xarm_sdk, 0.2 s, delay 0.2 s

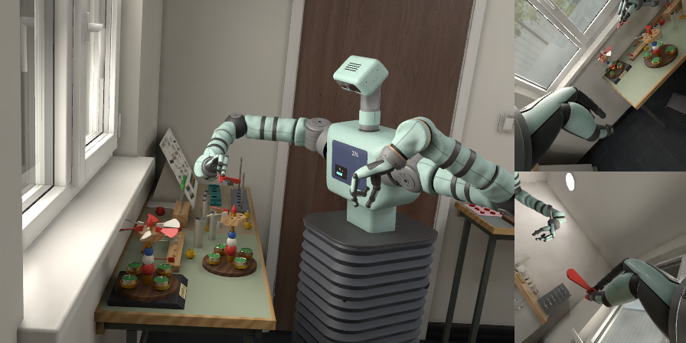R 530 -25 308, 32 89 -33, -8 38 92, 0, tips 13 33 105, 14 46 106, 5 38 54. L 340 380 341, 1 0 -100, -90 43 -1, 7, tips 13 -25 105, 13 -54 106, 5 -37 62. Base. Camera 1143 1347 689, -46 -86 -23, -89 45 9
right.set_servo_cartesian([530.4, -25.3, 307.7, 109.9, 11.1, 164.2])
right.set_gripper_position(0)
right.move_thumb(13.1, 32.8, 105.0)
right.move_index(13.8, 45.7, 106.1)
right.move_middle(5.4, 37.9, 54.0)
left.set_servo_cartesian([340.0, 379.8, 341.1, -179.7, 0.1, -115.6])
left.set_gripper_position(77)
left.move_thumb(12.6, -25.3, 104.7)
left.move_index(12.6, -53.8, 105.9)
left.move_middle(5.4, -36.6, 62.3)
base.move(0.0, 0.0, 0.0)

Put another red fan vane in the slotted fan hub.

right.set_servo_cartesian([494.2, -39.4, 295.9, 124.9, 8.6, 166.1])
right.move_thumb(14.6, 41.7, 102.1)
right.move_index(15.2, 36.8, 103.2)
right.move_middle(5.4, 37.4, 54.6)
left.set_servo_cartesian([339.5, 379.2, 341.5, -179.7, 0.1, -115.6])
left.set_gripper_position(74)
left.move_thumb(12.6, -25.2, 104.7)
left.move_index(12.4, -53.7, 105.8)
left.move_middle(5.4, -36.5, 61.7)
